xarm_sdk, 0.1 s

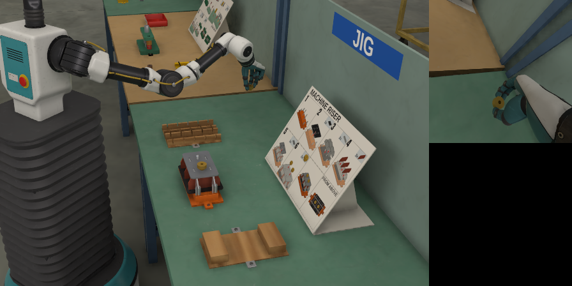R 656 -469 97, 0 0 -100, 100 1 0, 23, tips 15 29 124, 24 66 125, 6 67 125, -10 42 56, -22 41 51. Base. Camera -1052 -1469 960, 71 49 -50, 57 -82 1
arm.set_servo_cartesian([656.1, -469.5, 97.5, -179.7, -0.1, 90.6])
arm.set_gripper_position(206)
arm.move_thumb(14.8, 28.6, 124.0)
arm.move_index(23.8, 66.4, 125.2)
arm.move_middle(6.2, 67.3, 124.6)
arm.move_ring(-10.2, 41.7, 56.3)
arm.move_little(-21.6, 41.5, 51.2)
base.move(0.0, 0.0, 0.0)

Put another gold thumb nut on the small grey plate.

arm.set_servo_cartesian([645.7, -454.2, 130.9, -179.6, -0.2, 98.5])
arm.set_gripper_position(73)
arm.move_thumb(15.9, 41.4, 120.9)
arm.move_index(23.3, 60.2, 123.5)
arm.move_middle(6.2, 61.9, 122.7)
arm.move_ring(-10.6, 42.6, 55.9)
arm.move_little(-21.1, 41.0, 51.7)
base.move(0.1, 0.1, 0.0)
